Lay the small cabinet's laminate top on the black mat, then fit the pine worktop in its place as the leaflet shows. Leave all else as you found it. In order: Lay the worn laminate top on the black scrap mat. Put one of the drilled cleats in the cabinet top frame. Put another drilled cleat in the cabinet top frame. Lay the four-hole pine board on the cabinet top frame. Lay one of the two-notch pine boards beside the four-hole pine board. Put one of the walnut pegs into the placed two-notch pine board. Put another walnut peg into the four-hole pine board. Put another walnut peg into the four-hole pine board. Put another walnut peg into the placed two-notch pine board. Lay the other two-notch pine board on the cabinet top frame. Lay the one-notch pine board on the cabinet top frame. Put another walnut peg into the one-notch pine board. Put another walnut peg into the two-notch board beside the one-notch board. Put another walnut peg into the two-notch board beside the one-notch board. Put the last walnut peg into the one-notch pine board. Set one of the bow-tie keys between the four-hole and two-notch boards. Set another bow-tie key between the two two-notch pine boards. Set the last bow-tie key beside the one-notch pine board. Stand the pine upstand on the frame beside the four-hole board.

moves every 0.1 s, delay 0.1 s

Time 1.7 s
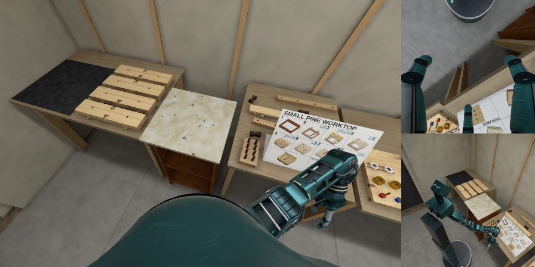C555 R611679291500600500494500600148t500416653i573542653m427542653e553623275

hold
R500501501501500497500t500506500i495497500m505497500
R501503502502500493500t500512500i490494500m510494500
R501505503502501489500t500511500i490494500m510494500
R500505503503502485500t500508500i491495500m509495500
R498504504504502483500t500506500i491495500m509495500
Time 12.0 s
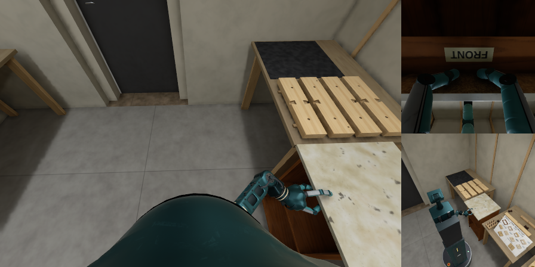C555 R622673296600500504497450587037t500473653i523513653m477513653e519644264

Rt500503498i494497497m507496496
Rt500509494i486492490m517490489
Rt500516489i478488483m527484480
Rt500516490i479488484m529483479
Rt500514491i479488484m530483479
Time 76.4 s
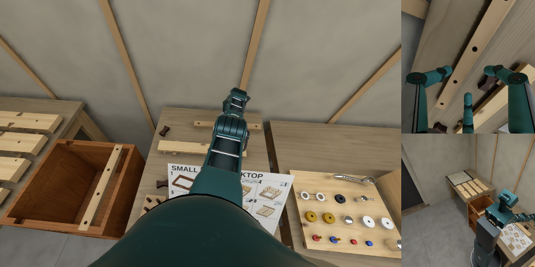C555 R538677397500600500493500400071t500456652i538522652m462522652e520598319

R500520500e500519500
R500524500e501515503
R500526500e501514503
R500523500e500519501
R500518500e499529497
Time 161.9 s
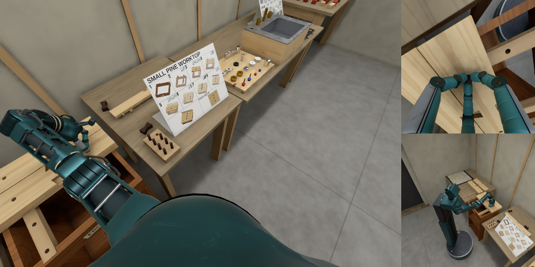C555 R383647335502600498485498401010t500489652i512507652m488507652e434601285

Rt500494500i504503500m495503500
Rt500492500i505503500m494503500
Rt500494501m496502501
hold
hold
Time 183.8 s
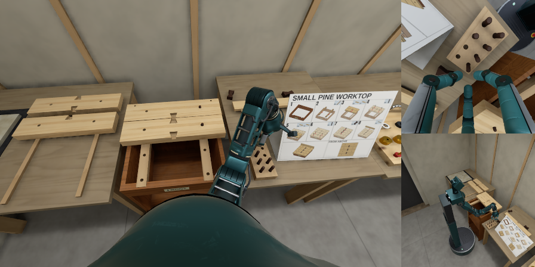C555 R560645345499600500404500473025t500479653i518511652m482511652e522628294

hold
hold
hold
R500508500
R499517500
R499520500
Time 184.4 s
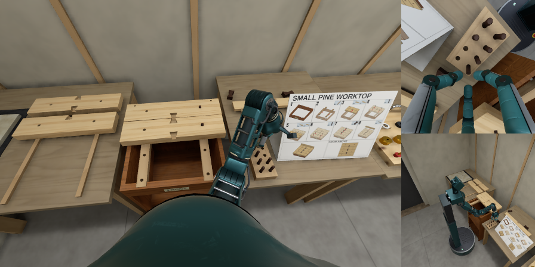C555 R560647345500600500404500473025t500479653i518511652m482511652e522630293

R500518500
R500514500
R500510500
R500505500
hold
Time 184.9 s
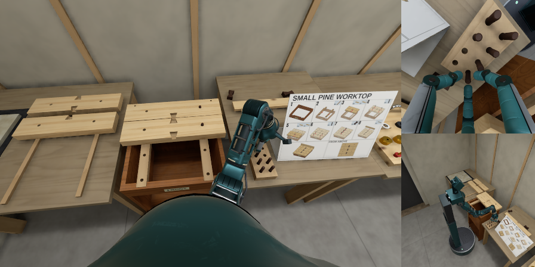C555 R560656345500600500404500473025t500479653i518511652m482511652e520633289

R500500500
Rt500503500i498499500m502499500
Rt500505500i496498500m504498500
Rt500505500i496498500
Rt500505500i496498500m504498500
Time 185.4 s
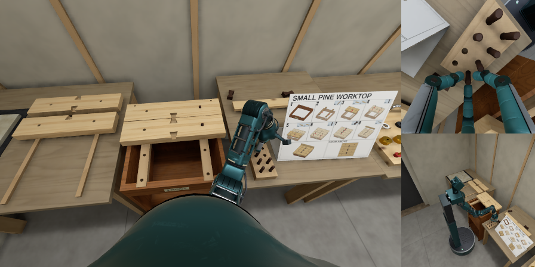C555 R560657345500600500404500473020t500483653i516509652m484509652e520633289

Rt500505500i496498500m504498500
Rt500505500i496497500m504498500
Rt500505500i496497500m504498500
Ri498499500m504497500
Rt500509495i489493493m511494493
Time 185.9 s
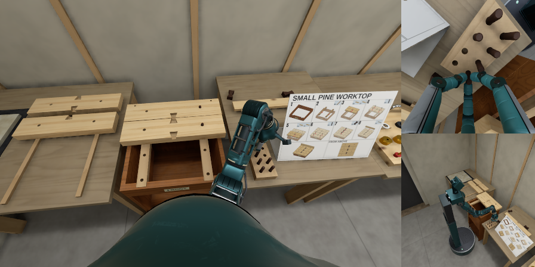C555 R560657345500600500404500473009t500489653i512507653m488507653e520633289

Rt500518489i477487484m522487484
Rt500524483i469482474m530483475
Ri470483475
Rt500522485i471483476m528484477
hold
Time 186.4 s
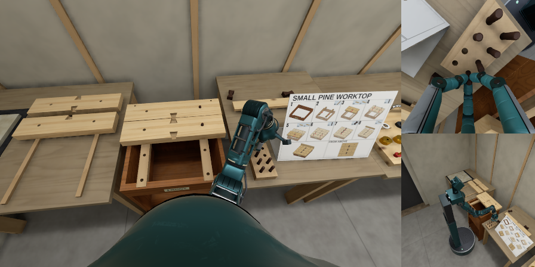C555 R560657345500600500404500473005t500491651i510506652m490506652e520633289

hold
R500490500
R500479500
R500472500
R499469501
R494463507500497500500
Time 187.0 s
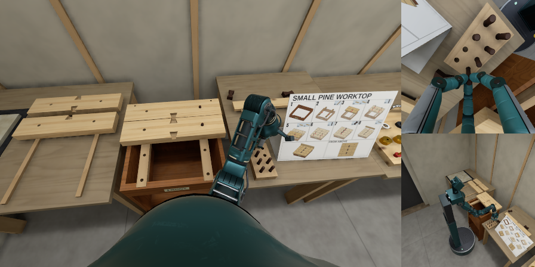C555 R560649345500600500404500473005t500491651i510506652m490506651e521631292

R488460515500493500500
R479465526499490500500
R472474534499489500500
R468479538500488500500
R468480537500488501500
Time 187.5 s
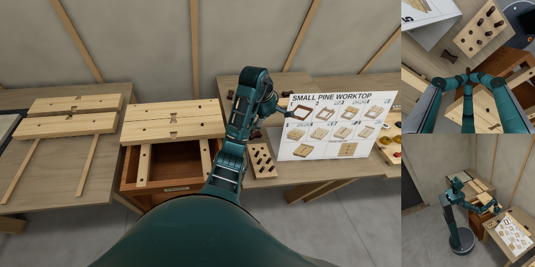C555 R552631356501600500408500461005t500491651i510506652m490506651e520620305

R470481535500489501500
R473484531501491500500
R480488522501494500500
R487492514501496500500
R493496508
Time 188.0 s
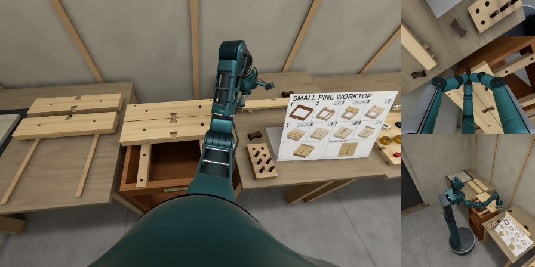C555 R537621373500600499417500445005t500491651i510506652m490506651e513608315

R497498504501498501500
Rt500521486i470484476m529485477
R500500500500500500500
Rm529485477
Rm529485477
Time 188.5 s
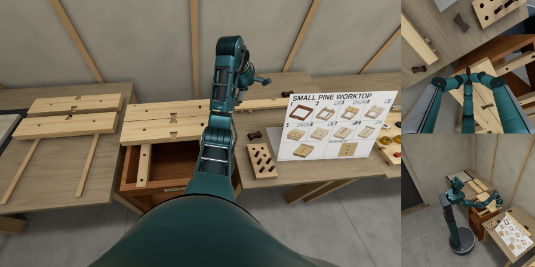C555 R535620375500600500418500442005t500491651i510506652m490506651e512607316

Ri470484476m529485477 B500500501
Ri470484476m529485477 B500500509
Ri470484476m529485477 B501500524
R498500500i470484476m529485477 B502500541
Ri470484476m529485477 B503500554
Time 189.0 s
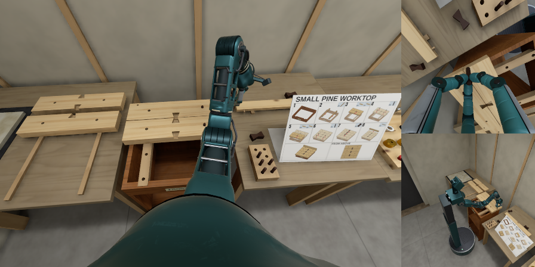C555 R534620375500600500418500443005t500491651i510506652m490506651e511607317

Rm529485477 B503500563
Rm529485477 B503500567
R499499500m529485477 B503500567
Rm529485477 B502500562
R500500500m529485477 B502500552
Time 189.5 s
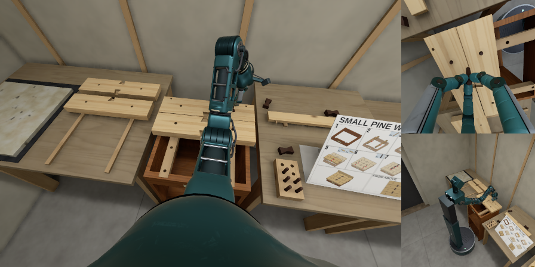C555 R534620375500600500418500443005t500491651i510506652m490506651e512607316

Ri470484475m529485477 B502500538
R502500499i470484475m529485477 B501500523
Rm529486477
R503500499i470484476m529486477
Ri470484476m529486477
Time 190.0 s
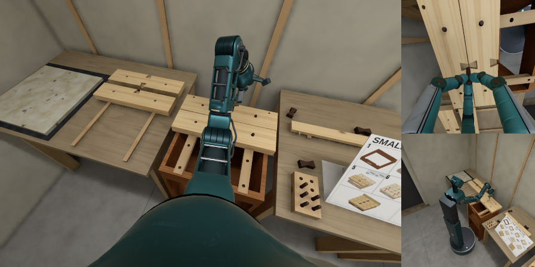C555 R534620375500600500418500443005t500491651i510506652m490506651e512607316

R500500500i470484476m529486477
Ri470484476m529486477
Ri470484475m529486477
Ri470484475m529486477
Ri470484476m529486477
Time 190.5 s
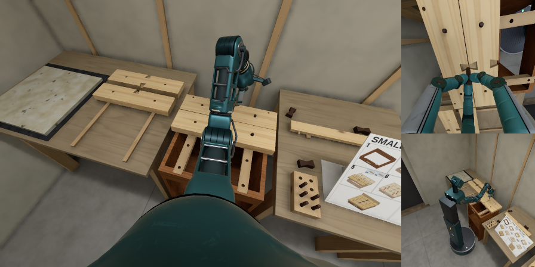C555 R535620375500600500418500443005t500491651i510506652m490506651e512607316

Ri470484476m529486477
Ri470484476m529486477
R496501503i470484476m529486477
R487502510500499500500i470484476m529486477
R477503518500498500500i470484476m530486477
R467505526500497500500i470484476m530486477
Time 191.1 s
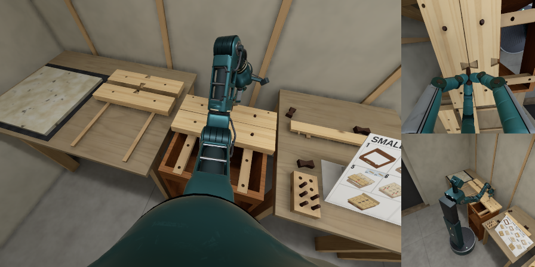C555 R532621377500600500419500442005t500491651i510506652m490506651e510606317

R460507530500497500500i470484476m530486477
R458508531500497500500t500521487i470484476m530486477
R460508530501497500500i470484476m530486477
R463509528502496500500i470484476m530486477
R469511522501497500500i470484476m530486477
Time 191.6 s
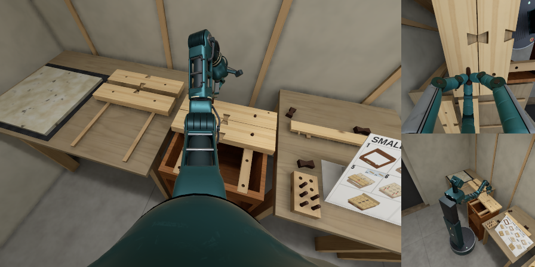C555 R512625393500600499422499437005t500491651i510506652m490506651e499596323

R480511515501498500500i470484476m530486477
R490510508i470484476m530486477
R497507503i470484476m530486477
R499504501i470484476m530486477
Ri470484476m530486477
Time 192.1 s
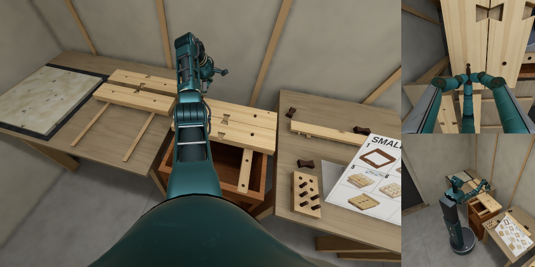C555 R502630400500600500424500435005t500491651i510506652m490506651e493590325

Ri470484476m530486477
Ri470484476m530486477
Ri470484476m530486477
R501503500499499500500i470484476m530486477
R501510500498499500500i470484476m530486477
R501514500498500500500i470484476m530487477
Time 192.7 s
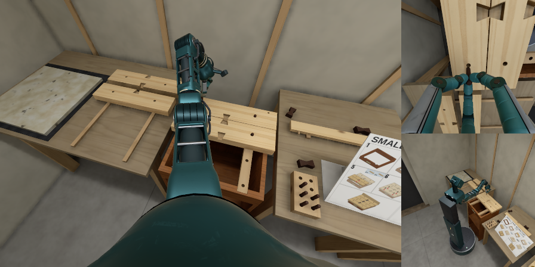C555 R502631400500600500425500434005t500491651i510506652m490506651e493590325

R501514500i470484476m530487477
R501511501i470484476m530487477
R500508500i470484476m530487477
R500504500i469484476m530487477
Ri469484476m530487477
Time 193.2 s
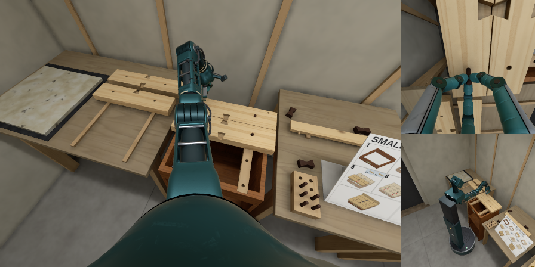C555 R502638400500600498425499434005t500491651i510506652m490506651e494590325

Ri469484476m530487477
Ri469484476m530487477
Ri469484476m530487477
R500504500i469484476m530487477
R500513499i469484476m530487477
R500519499i469484475m530487477
R500518500i469484475m530487477
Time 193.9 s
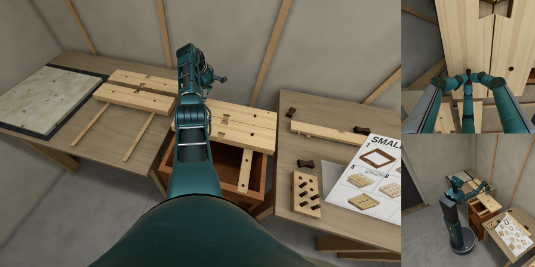C555 R502640400500600498425499434005t500491651i510506652m490506651e494592324

R500512500i469484476m530487477
R500508500i469484476m530487477
R500504500i469484475m530487477
R500501500i469484475m530487477
Ri469484475m530487477
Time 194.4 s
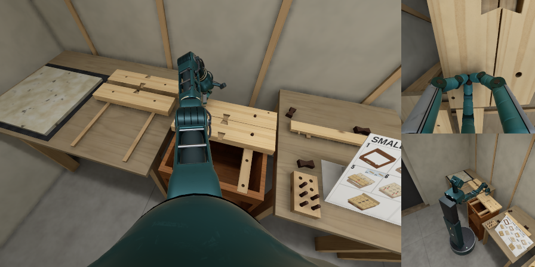C555 R502647400500600498425499434005t500491651i510506652m490506651e494593324

Rt501521487i469485475m530487477
Rt501521487i469485475m530487477
Rt500513493i480490487m520492488
Rt500502499i496498498m504498498
Rt500499500i501500500m499500500
Rt500499500i501501500m499501500
Rt500499499i501501499m499501499
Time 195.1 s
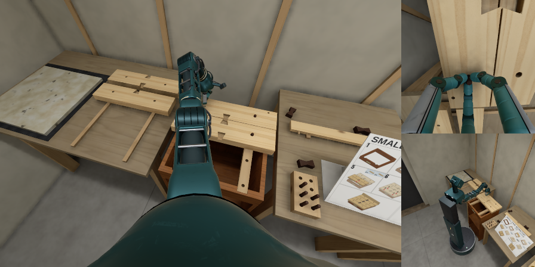C555 R502647400500600498425499434009t500489652i512507652m488507652e494593324

Rt500498499i501501499m499501499
Rt500492500i505503500m494503500
hold
Rt500494501m496502501
hold
hold
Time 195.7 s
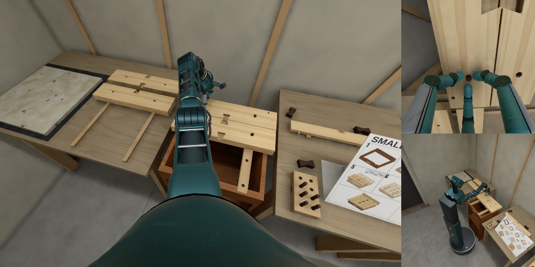C555 R502647400500600498425499434024t500480652i517510652m482510652e494593324

hold
R500487500
R502474498500501500500t500499500i501501500m499500500
R512468491500505500500
R525469483500509500500
R535479476500510500500
